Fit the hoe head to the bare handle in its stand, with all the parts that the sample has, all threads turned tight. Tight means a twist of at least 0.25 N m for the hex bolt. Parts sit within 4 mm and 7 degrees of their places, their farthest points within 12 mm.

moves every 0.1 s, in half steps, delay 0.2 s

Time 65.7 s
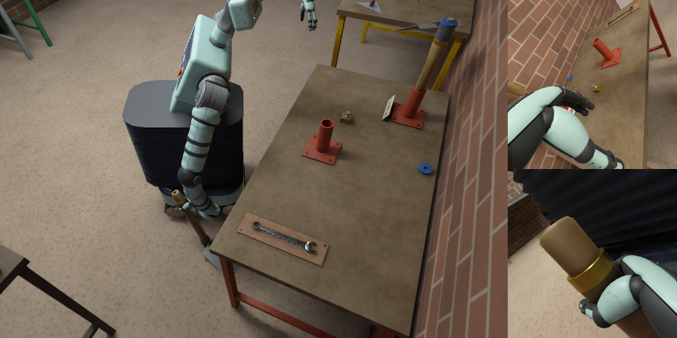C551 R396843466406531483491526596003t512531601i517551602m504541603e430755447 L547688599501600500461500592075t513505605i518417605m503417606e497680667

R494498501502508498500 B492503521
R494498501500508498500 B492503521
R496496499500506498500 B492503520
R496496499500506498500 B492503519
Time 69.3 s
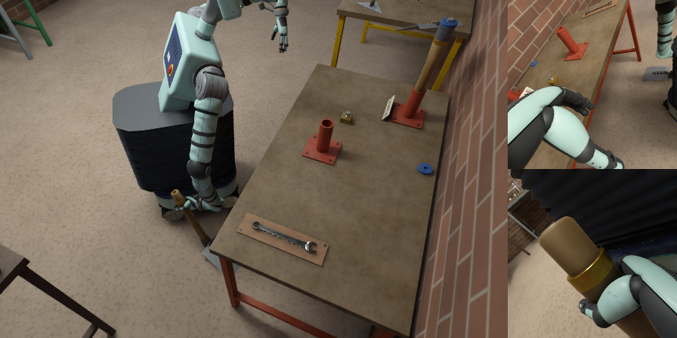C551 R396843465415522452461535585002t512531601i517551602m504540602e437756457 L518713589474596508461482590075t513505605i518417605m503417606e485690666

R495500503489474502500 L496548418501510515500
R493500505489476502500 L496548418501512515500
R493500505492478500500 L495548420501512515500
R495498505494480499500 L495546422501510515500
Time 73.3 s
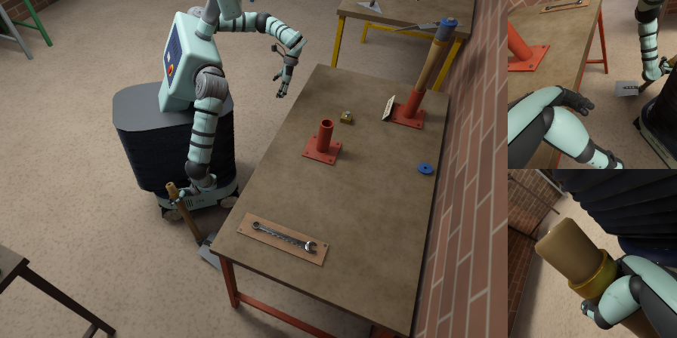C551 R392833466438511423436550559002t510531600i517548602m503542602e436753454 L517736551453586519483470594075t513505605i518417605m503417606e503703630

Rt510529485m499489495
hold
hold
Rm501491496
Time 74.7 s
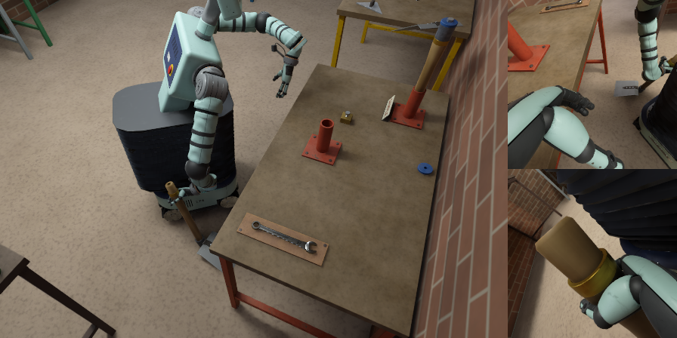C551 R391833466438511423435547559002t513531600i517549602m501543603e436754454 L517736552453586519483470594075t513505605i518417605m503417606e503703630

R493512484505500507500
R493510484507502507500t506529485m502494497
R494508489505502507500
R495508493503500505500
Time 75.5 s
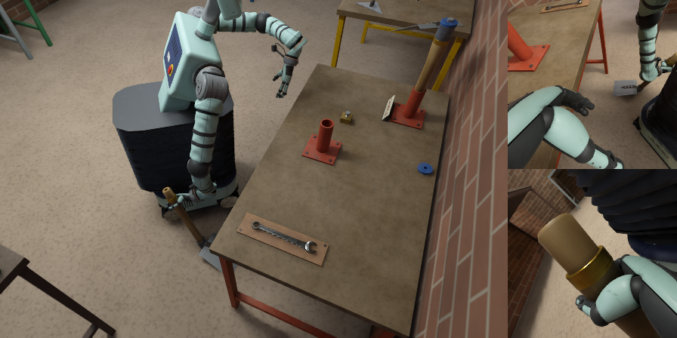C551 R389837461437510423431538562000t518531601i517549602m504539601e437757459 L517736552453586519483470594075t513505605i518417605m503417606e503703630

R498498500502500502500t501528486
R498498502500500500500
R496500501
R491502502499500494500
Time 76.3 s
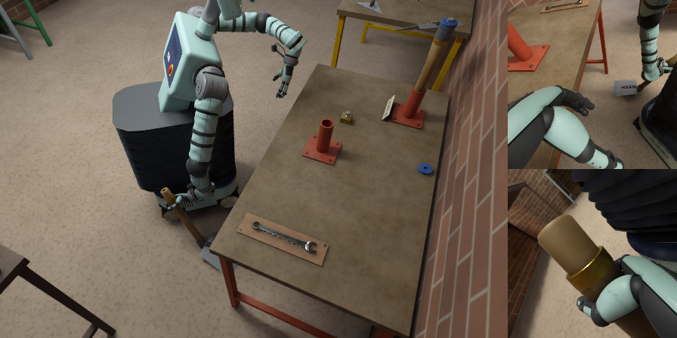C551 R386839462437511423433543560000t516531601i517549602m503539601e435757460 L517736552453586519483470594075t513505605i518417605m503417606e503703630

R479512512494500487500
R482508511493500484500
R484506509493502484500t501528485m501495497
R486504509494502487500
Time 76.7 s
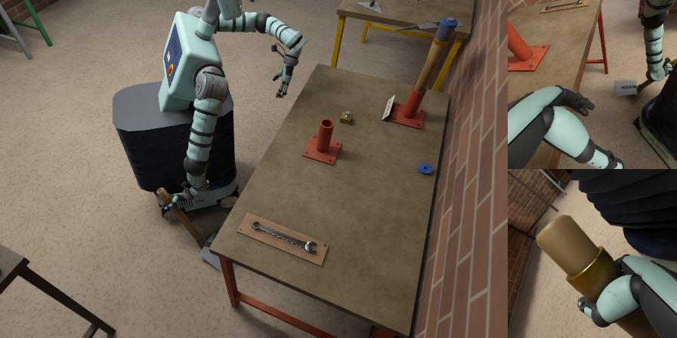C551 R382842464439513422438553557001t514531601i518549602m503540602e432757462 L517736552453586519483470594075t513505605i518417605m503417606e503703630

R491502506496500489500
R493502505
hold
hold
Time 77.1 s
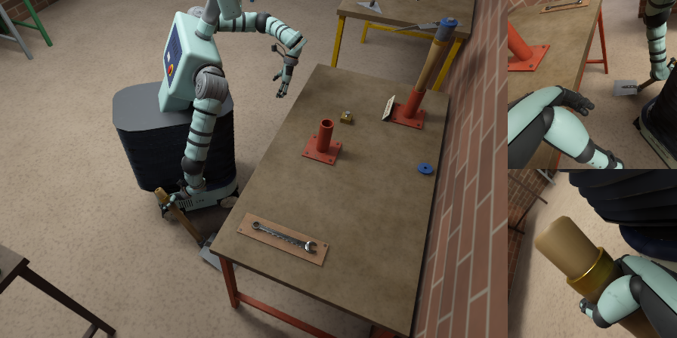C551 R380843465439515422442559556000t512532600i518549602m504540601e430757462 L517736552453586519483470594075t513505605i518417605m503417606e503703630

hold
R498496500495500493500
R498496500494500489500
R498494500494500487500
R500490500492498486500
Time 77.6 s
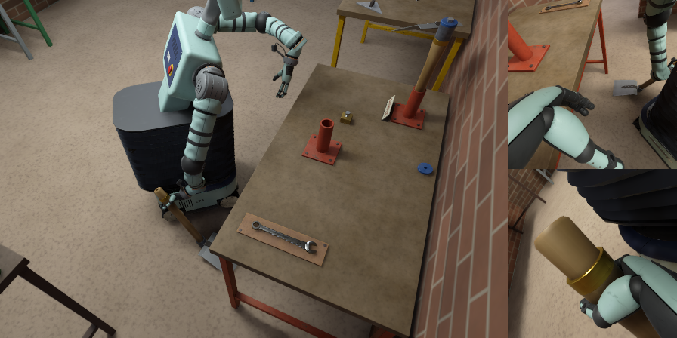C551 R379843466439515422444562555001t511532600i518549602m504541602e429756461 L517736552453586519483470594075t513505605i518417605m503417606e503703630

R500486500494498489500t508528486m500492496
R498482500496500491500
R496478499m501491496
R498474500
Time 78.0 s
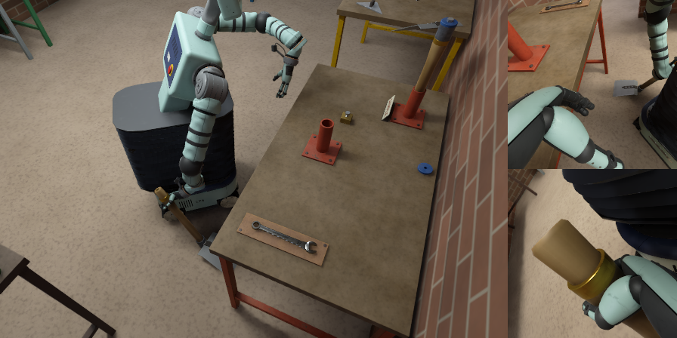C551 R380841466441517421447566553001t507532600i518548602m502544602e428754458 L517736551453586519483470594075t513505605i518417605m503417606e503703630

R498474500
R498476500t512528486m500488494
R498478500
R500484500m500489495
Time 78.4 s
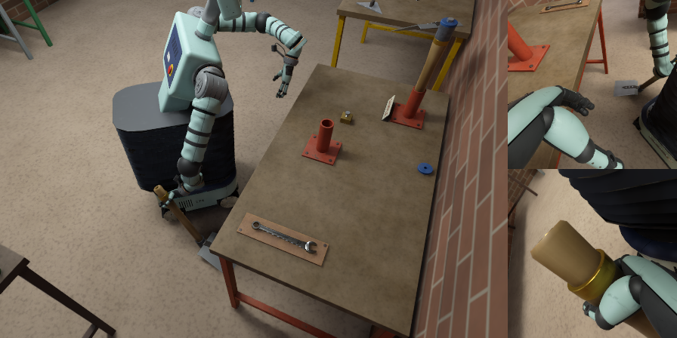C551 R379837466441516421447566553002t508532600i518548602m505544603e428751455 L517736551453586519483470594075t513505605i518417605m503417606e503703630

R500490502t512528486m500491497
hold
Rm502492497
hold
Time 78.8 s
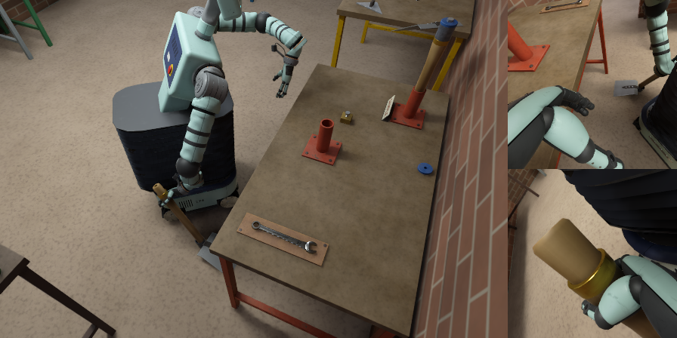C551 R380835466441516421448567553001t514531601i518549602m503541601e427750453 L517736552453586519483470594075t513505605i518417605m503417606e503703630

R498494500 L498500502
R498478502504504499500 L491512506499502496500
R500460502509510504500 L483528513496504491500
R504446499515516509500 L477548522493506484500
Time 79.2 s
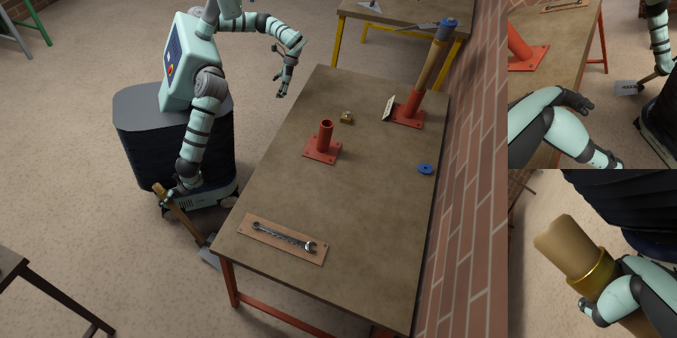C551 R379835466441516421449568553001t515531601i518549602m506541602e427750453 L517736552453586519483470594075t513505605i518417605m503417606e503703630

R507442493518522514500 L472566527492508480500
R519450487520524514500 L470578529490508478500
R531460479522524514500 L470586529488508477500
R536466474521524516500 L474590528488510477500
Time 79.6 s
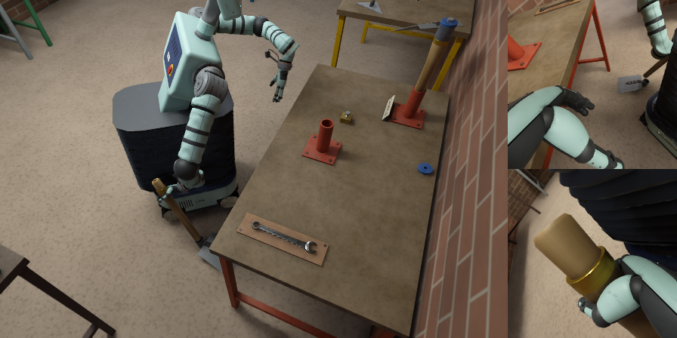C551 R380823465429520433451555568001t515531601i518549602m506541602e430740442 L512750556466593516485478596075t513505605i518417605m503417606e496717640

R538470473521524516500 L479592524490510476500e437584529
R540474473519524516500 L481592523490508478500e432582523
R542474474520524514500 L483592523490508478500e431574521
R540474473522524514500 L488594520492508478500e430566515
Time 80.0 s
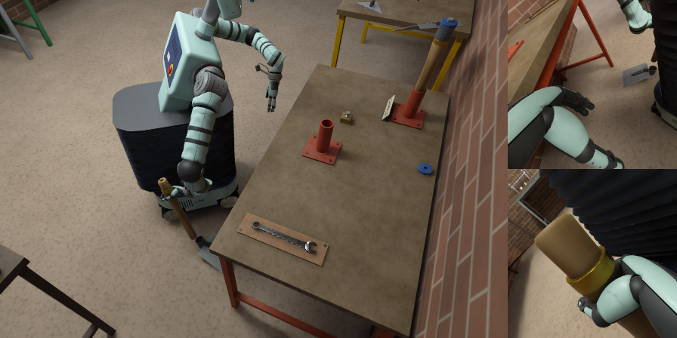C551 R388816460416519450459537583001t515531601i518548602m506541602e436734435 L507771562484598510489488599075t513505605i518417605m503417606e482735647

R538474473521524516500 L490594518492508478500
R535476476518522514500 L493594517490508478500
R530480481516518511500 L495596515490508480500
R521486486511512508500t503528486 L497596514492508480500
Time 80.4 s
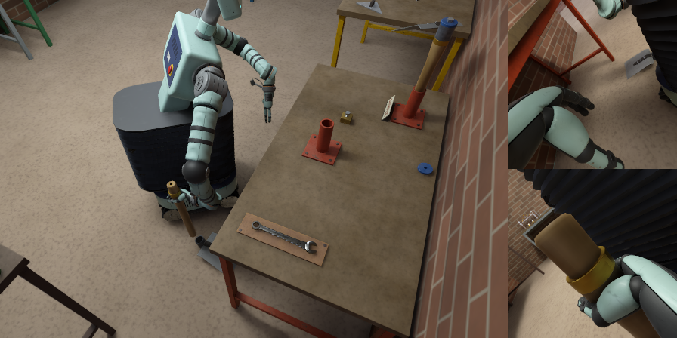C551 R397811455406515469472518594001t515531601i518548602m506540602e441732433 L505793566501600503494497600075t513505605i518417605m503417606e467749650

R514490491507508505500 L500596512492508480500
R505492495 L504594513492508480500
L504594511492508480500
R498496502500500498500 L504596509492506480500
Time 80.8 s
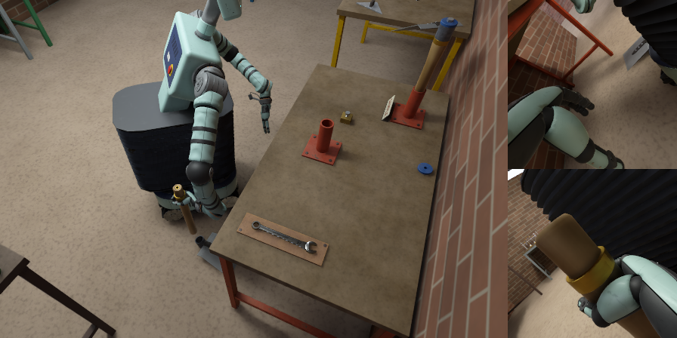C551 R402809453403511479480509598000t514531601i518548602m506540601e443733433 L506815568515599496500504600075t513505605i518417605m503417606e456756648

L506594509494506480500
L506592511493506482500
L506586509493506482500
L507572507495506485500
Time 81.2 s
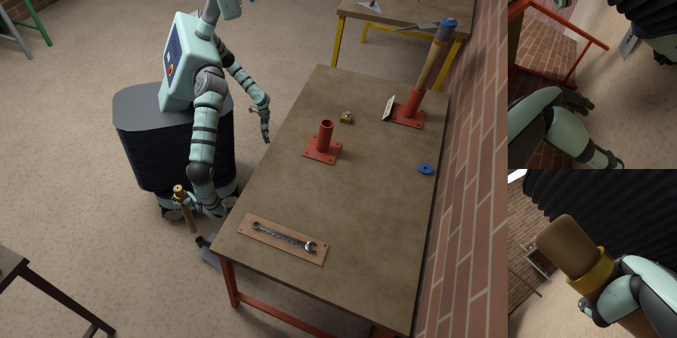C551 R402809453403511479480508598000t514531601i518548602m506540601e443733433 L508837570529595489506510599075t513505605i518417605m503417606e453761640

L505556507496506487500
R500494500 L503540505496504489500
L500526502
L498512500
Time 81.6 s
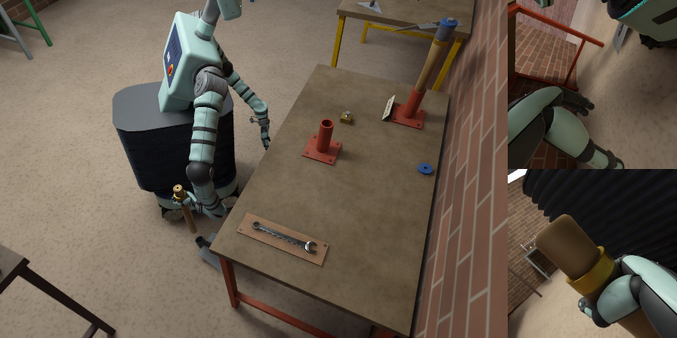C551 R402809453403511479480509598000t514531601i518548602m506540601e443733433 L509853572537591483511513598075t513505605i518417605m503417606e451765626

L500500500500500498500
hold
hold
hold
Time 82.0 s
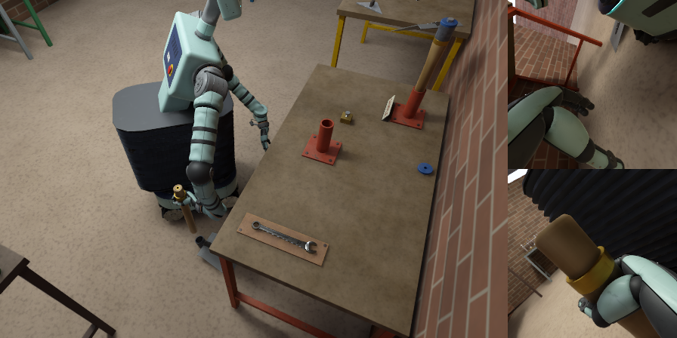C551 R402809453403511479480509598000t514531601i518548602m506540601e443733433 L509856572539590483512514598075t513505605i518417605m503417606e452766623

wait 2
R498494502 L500496500
hold
R498496500
hold
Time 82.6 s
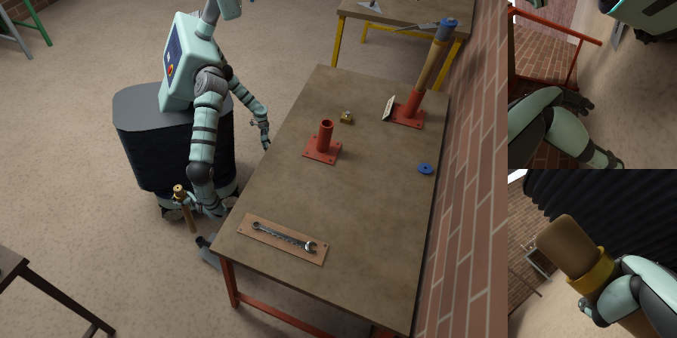C551 R401808453403511479480509598000t514531601i518548602m506540601e443733433 L509856572539590483512514598075t513505605i518417605m503417606e452766623

hold
hold
R502496502
R504496503 B498500499
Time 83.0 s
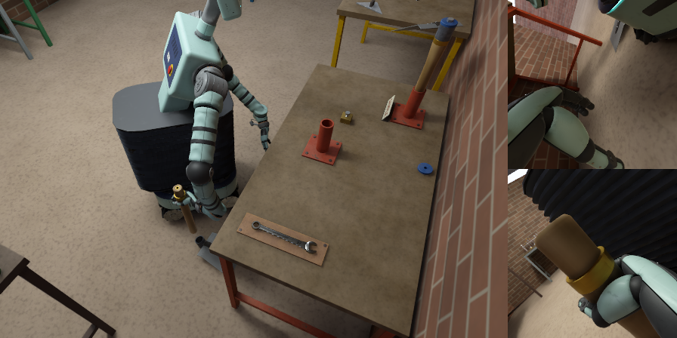C551 R401809453403511479480509598000t514531601i518548602m506540601e443733433 L509856572539590483512514598075t513505605i518417605m503417606e452766623

R506494503 B496499499
R507496503 B496499499
R511496504 B495499498
R513496507498498498500 B494499498
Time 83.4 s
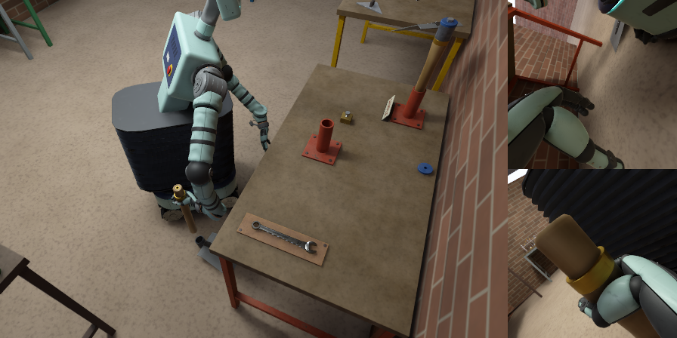C551 R401808453403511479480509598000t514531601i518548602m506540601e442733433 L508855571539590483512514598075t513505605i518417605m503417606e451766622

R515496507 B494499498
R517496505 B493499497
R519496506 B492499496
R521496508 B491499496
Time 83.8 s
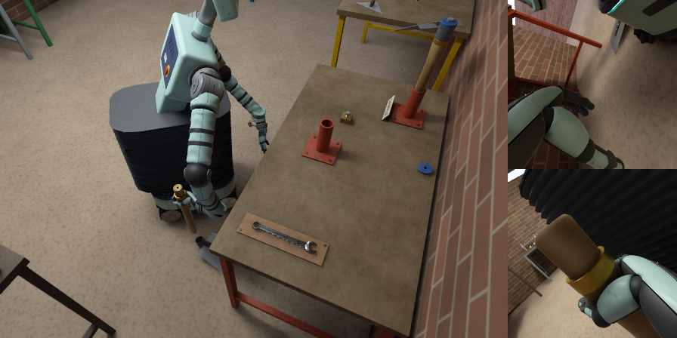C551 R402808453403511479480509597000t514531601i518548602m506540601e441733431 L506856569539590482513514598075t513505605i518417605m503417606e449766621

R522496510500498498500 B490499497
R524496511 B489498496
R525494509500498498500 B488498496
R527496509 B488498496
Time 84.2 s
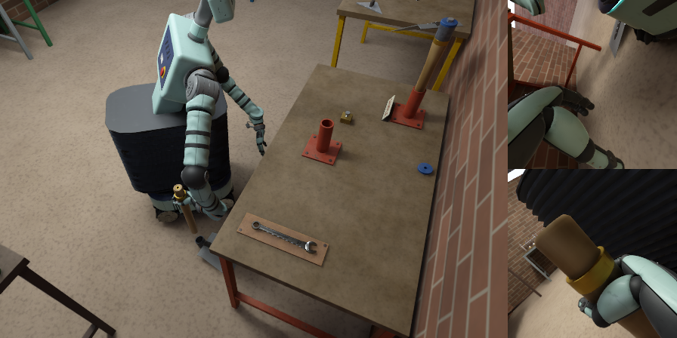C551 R402809453403511479480509597000t514531601i518548602m506540601e439734429 L503856566539590482514514598075t513505605i518417605m503417606e446766619

R528496512500498498500 B487498495
R530496512 B487498494
R530496512500498498500 B486498495
R532496512 B486498495
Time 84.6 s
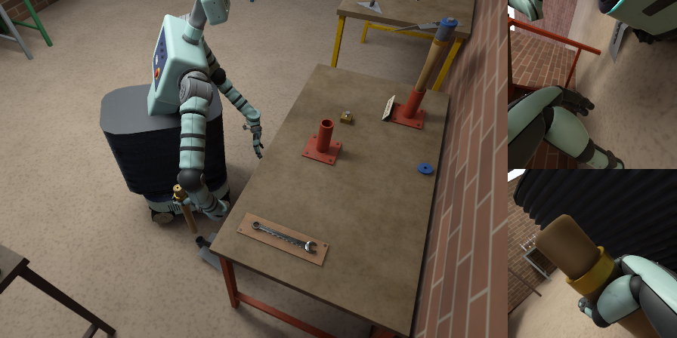C551 R402809453403511479480509597000t514531601i518548602m506540601e436734427 L498856563538590481515514598075t513505605i518417605m503417606e442766616

R534496513500498500500 B485498494
R534494513 B485498494
R536494515500498498500 B484498494
R536496515 B484498494
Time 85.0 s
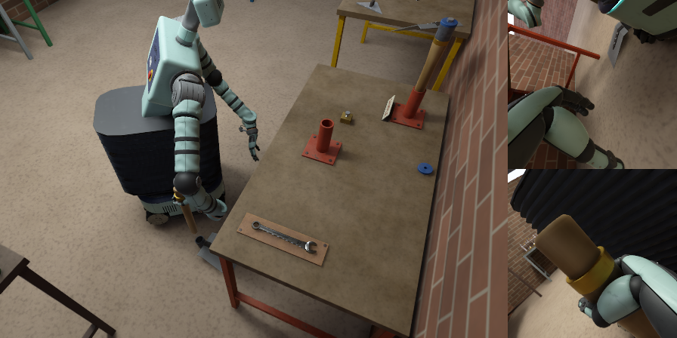C551 R402808453403510479480509598000t514531601i518548602m506540601e432736424 L491856558538590481517514598075t513505605i518417605m503417606e436766612

R536496513500498498500 B484497494
R538496514500498498500 B484497494
R538496514500496498500 B483498494
R538496516 B483498494
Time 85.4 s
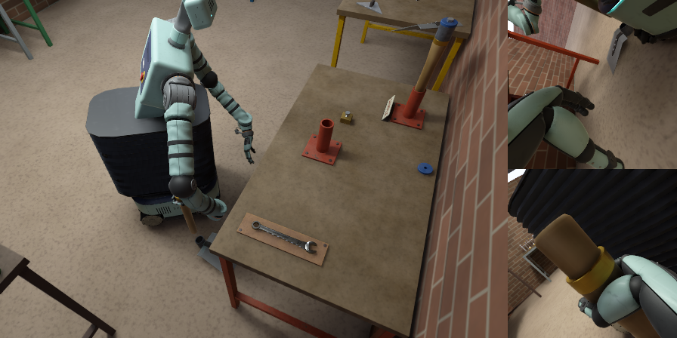C551 R402809453403511479480509598000t514531601i518548602m506540601e428738421 L485856553538590480519514597075t513505605i518417605m503417606e431766609

R538494516500498498500 B483497494
R536496513 B484497494
R538496514500498498500 B484498494
R538496516 B484498494
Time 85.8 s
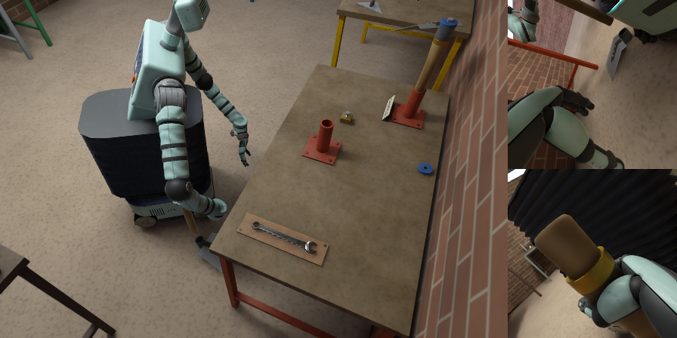C551 R402809453403511479480509598000t514531601i518548602m506540601e424739420 L478856549537590479521514597075t513505605i518417605m503417606e425766605

R536494515500498498500 B484497494
R534496513500496498500 B484497494
R534496513 B484498494
R536494515500498498500 B484498494
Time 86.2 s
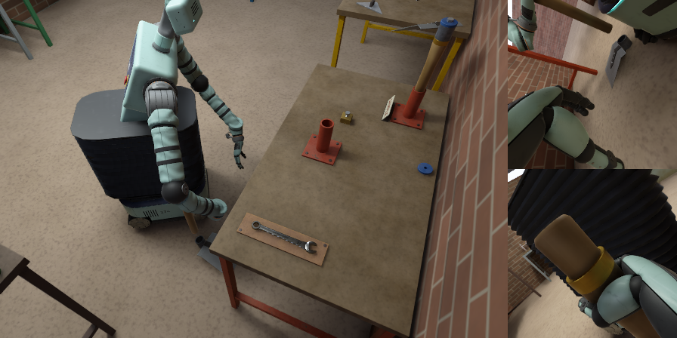C551 R402809453403511479479509597000t514531601i518548602m506540601e421741418 L471856544537590479523514596075t513505605i518417605m503417606e420766602

R534494515 B485498494
R532496512500498498500 B486498495
R530496512 B487498495
R530496512500498498500 B487498495
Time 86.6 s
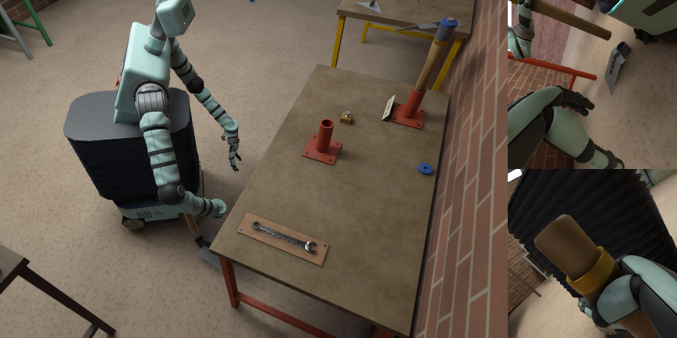C551 R402809453403511479480509598000t514531601i518548602m506540601e418743418 L465856541537590478524514596075t513505605i518417605m503417606e414766599

R528494512 B487498495
R526494511500498498500 B488498495
R525496509 B489498496
R525496509500498498500 B489499496
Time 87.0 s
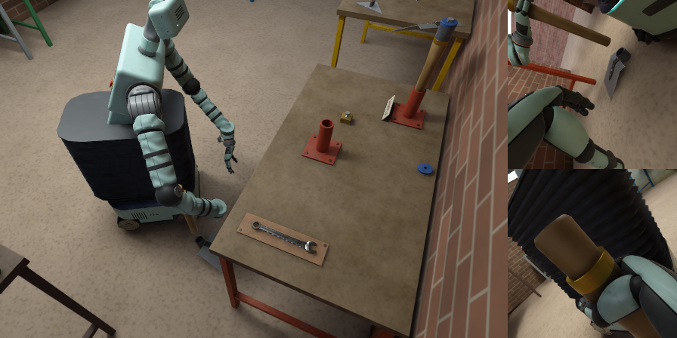C551 R402808453403511479480509598000t514531601i518548602m506540601e416744418 L460856538536590477526514596075t513505605i518417605m503417606e411766597

R521494508 B490499496
R518494510500498498500 B491499497
R519496508 B492498497
R517496507 B493498497
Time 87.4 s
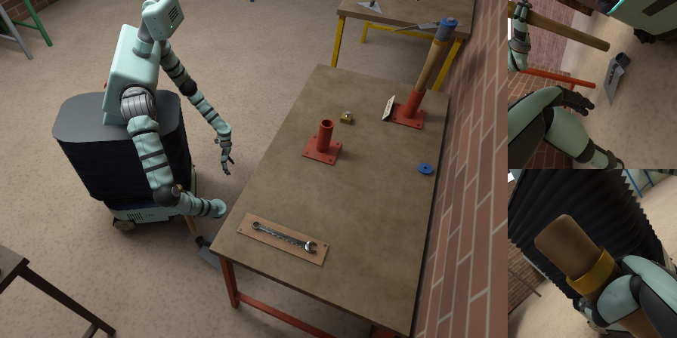C551 R402808453403511479480509598000t514531601i518548602m506540601e413745418 L456856535536590477527514595075t513505605i518417605m503417606e407766595

R513494505 B494499498
R511494506500498498500 B494500498
R509494506 B495500498
R506494503 B497499499
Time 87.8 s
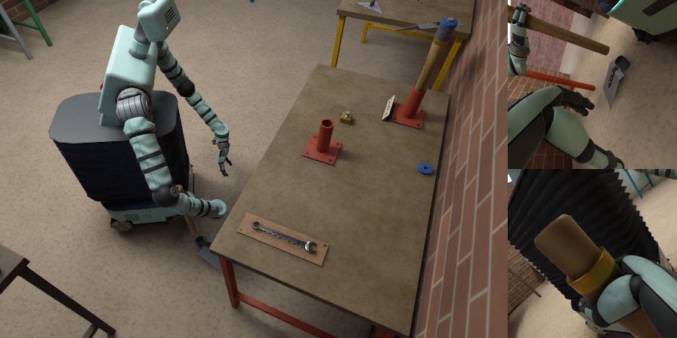C551 R402809453403511479480509598000t514531601i518548602m506540601e412745419 L452856533536590477528514595075t513505605i518417605m503417606e404766593

R506496503t503528486 B498499499
B498500499
hold
hold
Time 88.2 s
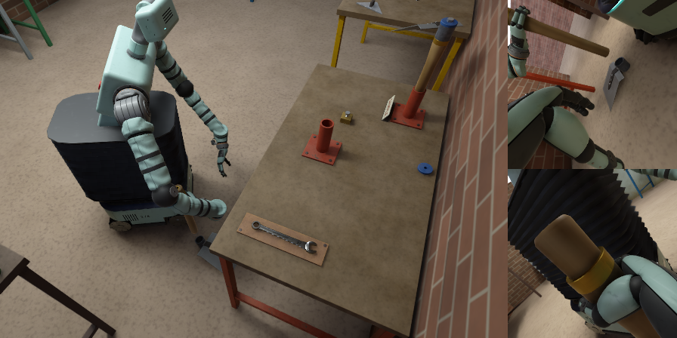C551 R402809453403511479480509598000t513531601i518548602m506540601e411746419 L451856532536590477528514595075t513505605i518417605m503417606e403766593

R499494504 B500498500
R501496506 B499497500
R502496509 B498496500
R502494513 B498495500
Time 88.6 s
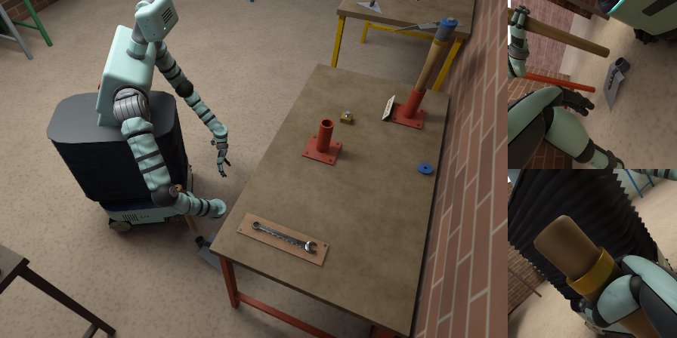C551 R401809453403511479480509598000t513531601i518548602m506540601e411746418 L451856532536590477528514595075t513505605i518417605m503417606e403766592

R503494515 B498494500
R505496515 B497493500
R505496517 B497491499
R504494521 B497490499
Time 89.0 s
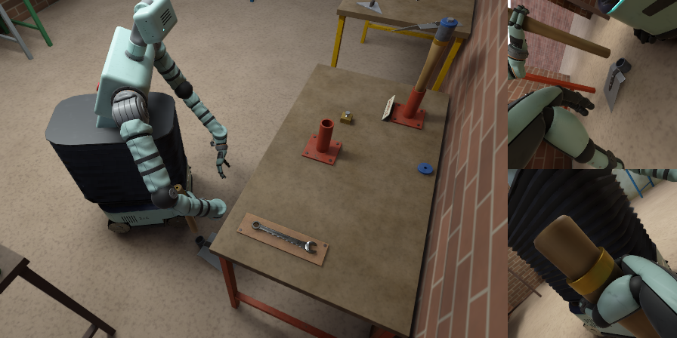C551 R402809453403511479480509598000t513531601i518548602m506540601e411746417 L450856530536590477528514595075t513505605i518417605m503417606e402766590

R504494523 B496490499
R505494525 B496489500
R507494526 B496488500
R509496526 B495488499
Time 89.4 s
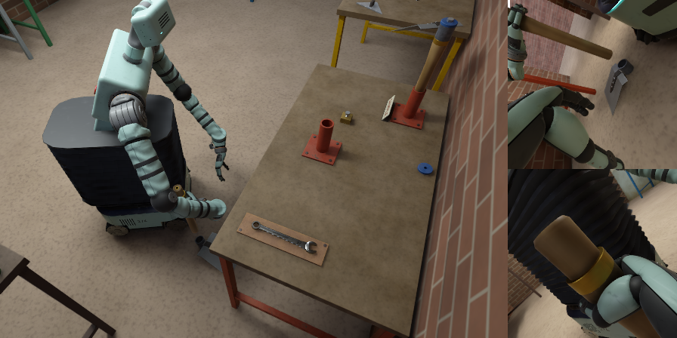C551 R401808453403511479480509598000t513531601i518548602m506540601e411748414 L449856524536590476528514595075t513505605i518417605m503417606e401766585

R507496528 B495487499
R506494530 B495486499
R508494532500498498500 B494485499
R508496532 B494485499
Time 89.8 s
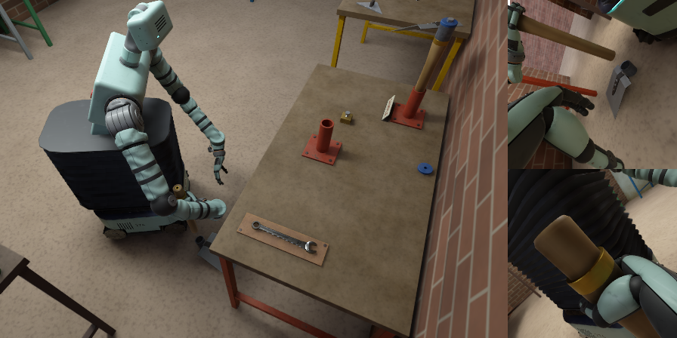C551 R402809453403511479480509598000t513531601i518548602m506540601e411749411 L447856518536590476528514595075t513505605i518417605m503417606e399766578

R508496532 B495485500
R508494534 B495485499
R510494533 B494485499
R508494532 B494485499
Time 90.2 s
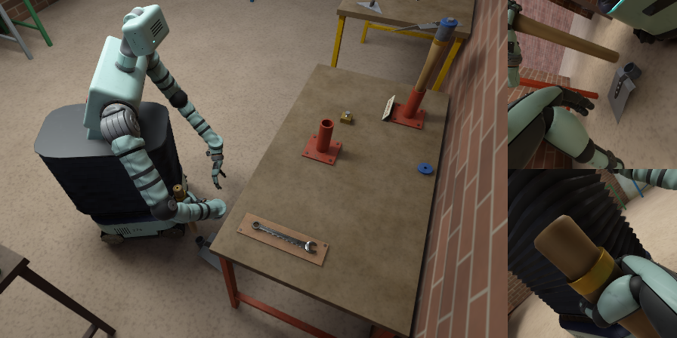C551 R402809453403511479479509597000t513531601i518548602m506540601e411751408 L446856511536590476529514595075t513505605i518417605m503417606e398766571

R508494534 B494485499
R510496533 B494485499
R508496532 B494485500
R506494532t505528485 B495485500
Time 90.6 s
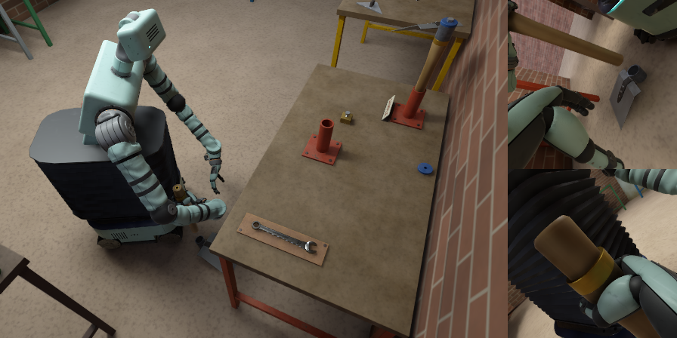C551 R401809453403511479480509598000t513531601i518548602m506540601e411753405 L443856503535590476529514595075t513505605i518417605m503417606e396766564

R508494530 B495486499
R509496528 B495486499
R506494530 B495487499
R505494525 B495488499
